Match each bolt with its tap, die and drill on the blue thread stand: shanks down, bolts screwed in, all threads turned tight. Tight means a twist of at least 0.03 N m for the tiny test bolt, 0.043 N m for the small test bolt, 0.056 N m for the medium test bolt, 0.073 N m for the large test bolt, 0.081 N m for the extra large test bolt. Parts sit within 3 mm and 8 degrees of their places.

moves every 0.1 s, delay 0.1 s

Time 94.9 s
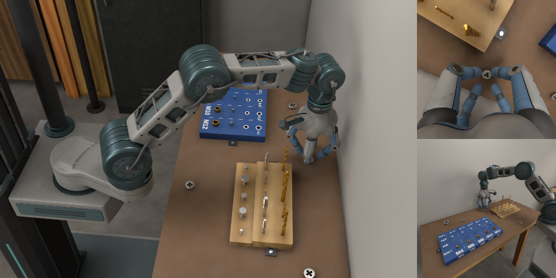C545 R570734472500600500535500594035t500473657i527500658m500527657r473500658e502655454

hold
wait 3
R500501500
R500502500
R500504500
R500505500
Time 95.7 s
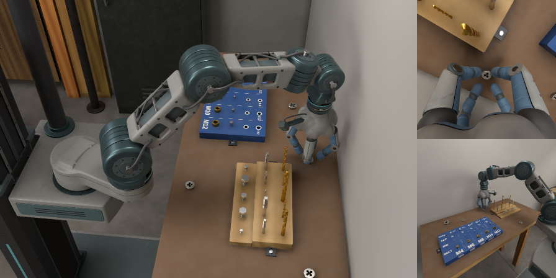C545 R570734472500600500535500594035t500473657i527500658m500527657r473500658e502655454

R500506501
R501506501
R500505500
R500505500
R500506500
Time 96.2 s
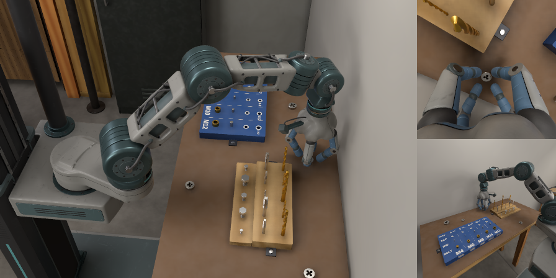C545 R570737472500600500535500594035t500473657i527500658m500527657r473500658e502656454

R500506500
R500506500
R500505500
R500505500
R500505500
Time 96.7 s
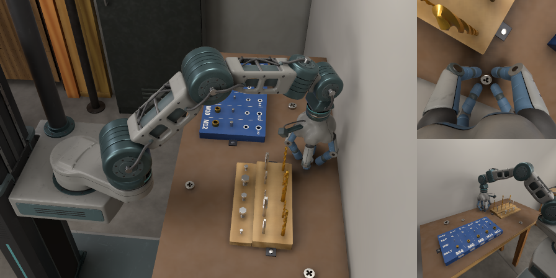C545 R570740472500600500535500594035t500473657i527500657m500527657r473500657e503656454

R500500500
hold
hold
hold
hold
hold
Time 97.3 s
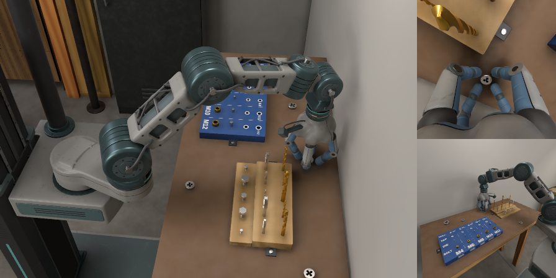C545 R570740472500600500535500594035t500473657i527500657m500527657r473500657e503656454

R500501500r499500500
R500502500t500504500i495500500m500495500r505500500
hold
Rt500504500
Rt500504500i495500500m500495500r505500500
Rt500504500i495500500m500495500r505500500
Rt500504500i495500500m500495500r505500500
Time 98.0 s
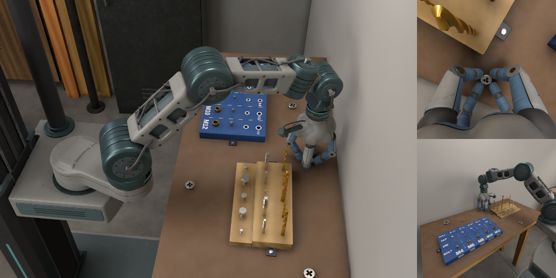C545 R570740472500600500535500594024t500478657i522500657m500521657r479500657e503656454

R500503500t500502500i498500500m500500499r501500500
Rt500502499i496500498m500495498r505500498
Rt500504498i493500496m500492496r507500496
hold
Ri494500497m500494497
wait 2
R499501501500505500500
R499501501500511500500
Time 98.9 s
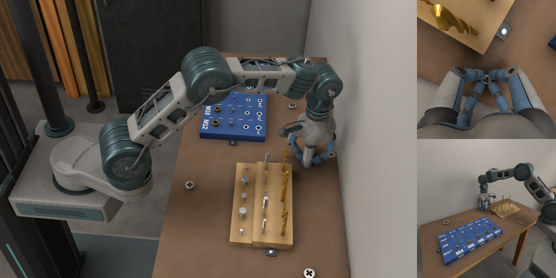C545 R570740472500600500535500594020t500480657i520500657m500519657r481500657e503656454

R498501502500515500500
R497501502500518500500
R496501503500519500500
R496501503500519500500
R494501503500519501500
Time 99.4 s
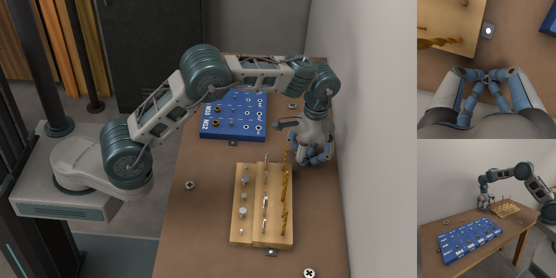C545 R569740473501600500559500581020t500480657i520500657m500519657r481500657e502655455

R491501504500517501500
R483501505500512500500
R474501507501506500500
R467501508
R465501508
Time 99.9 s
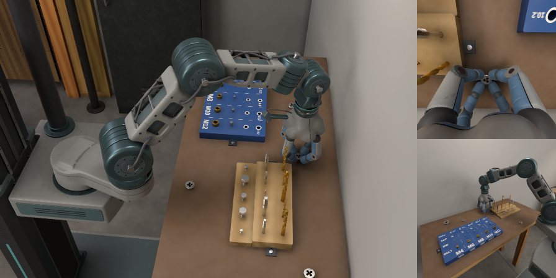C545 R562740475500600500577500564020t500480657i520500657m500519657r481500657e497651455

R463501508
R463501508
R463501506
R462501504
R462501502500498501500
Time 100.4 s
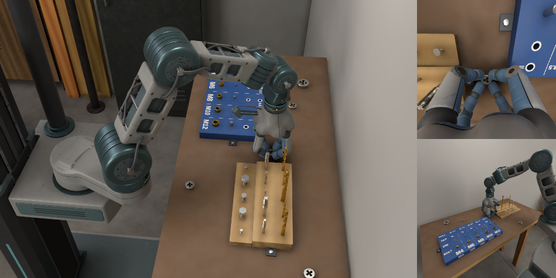C545 R543740479501600500577499564020t500480657i520500657m500519657r481500657e484643453

R462501500500496501500
R463501498500492501500
R463501495500488500500
R463501492500486500500
R464501491500487501500
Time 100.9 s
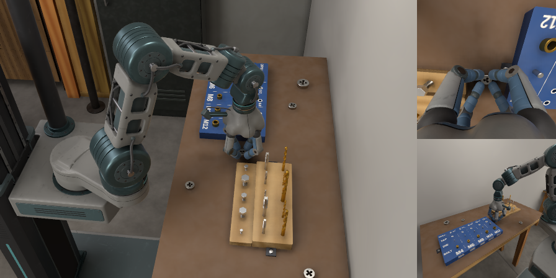C545 R523740479501600500570499572020t500480657i520500657m500519657r481500657e470637448

R471501490500490501500
R479501488500494501500
R484501480
R487501473
R490501466
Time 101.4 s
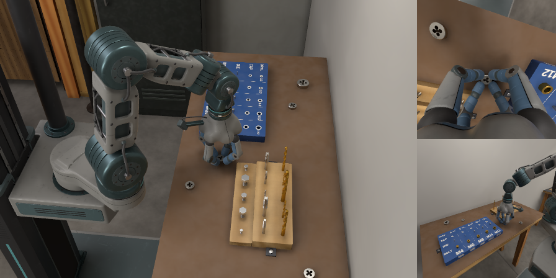C545 R509740472500600500558499581020t500480657i520500657m500519657r481500657e459635440

R492501463
R493501462
R492501462
R492501463
R492501464
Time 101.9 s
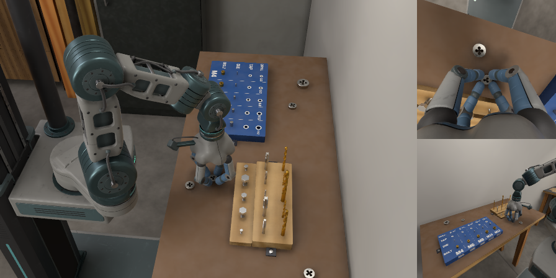C545 R505740454500600501558499581020t500480657i520500657m500519657r481500657e450634431

R492501471
R490501478
R482501481e481500487
R473501480e474500484
R467501480e469500485
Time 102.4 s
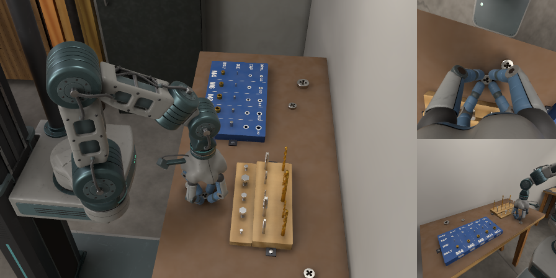C545 R499740440500600500558500581020t500480657i520500657m500519657r481500657e441634425

R468501484
R474501489i494501498r506501498
R482501492
R491501496
hold
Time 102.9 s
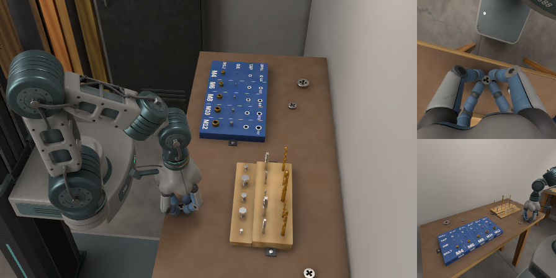C545 R485740433500600500559499581020t500480657i519500657m500519657r481500657e426634420

hold
hold
R500500500t500502499i497501499m500497499r503501499
R500498500t500501500i500500499m500501500r499500500
Rt500498500i502500500m500502500r498500500
Rt500496500i504500500m500504500r496500500
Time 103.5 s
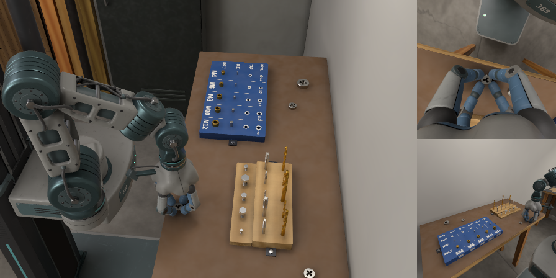C545 R483740433500600500558500581021t500480657i520500657m500520657r479500657e425634420

Rt500494500i506500500m500506500r494500500
hold
hold
hold
R500492500t500499500
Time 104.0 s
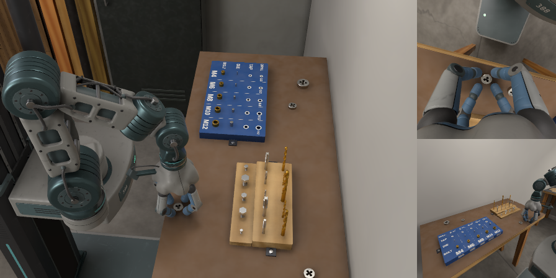C545 R483740433500600500558500581033t500474657i526500657m500526657r474500657e425634420

R502484499
R511476493
R522473486
R532474480
R538477476
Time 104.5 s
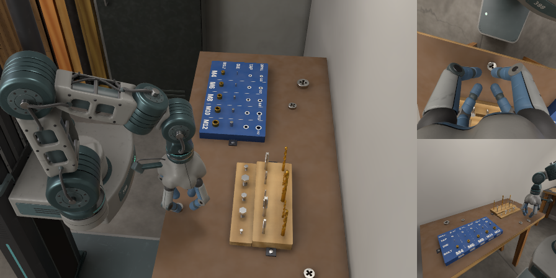C545 R490729429500600501559500581034t500473657i526500657m500527657r473500657e424634420

R541479474
R542481474
R542482474
R542483474499500499500
R542484474
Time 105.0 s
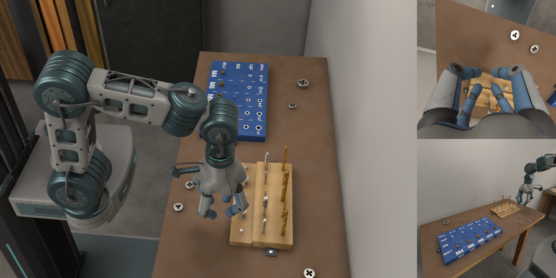C545 R512718415499600501558500581034t500473657i526500657m500527657r473500657e441634421

R543485474
R543486474
R543488473e542515490
R544491473e544518489
R544496472e546520490
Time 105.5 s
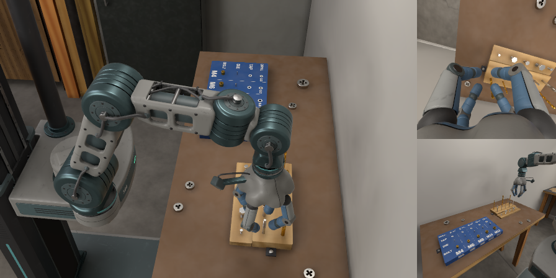C545 R534711401500600501558500581034t500473657i526500657m500527657r473500657e462639417

R544504473e546524489
R542513475
R536526479
R528537484
R518542490
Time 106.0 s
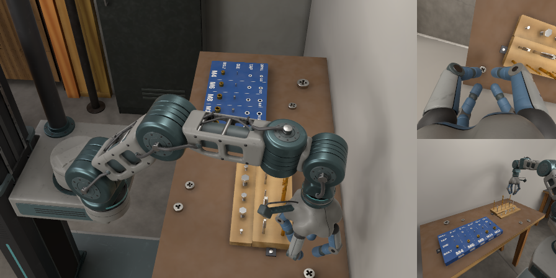C545 R555718388499600501558500581034t500473657i526500657m500527657r473500657e486653411

R509540495
R504531499
R501519501
R500509501
hold
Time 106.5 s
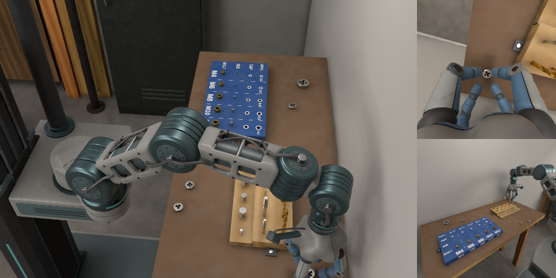C545 R559734386500600500558500581034t500473657i526500657m500527657r473500657e491659409

hold
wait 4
R500501500
R500503500
R500504501
R500505501
